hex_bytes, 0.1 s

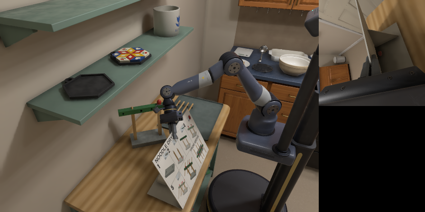R 53 766 813, 11 71 -70, -77 50 39, 3. Base. Camera 1865, -1 58 82, 100 2 0

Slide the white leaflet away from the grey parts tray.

80D7F57F27DB817827FFF800800800
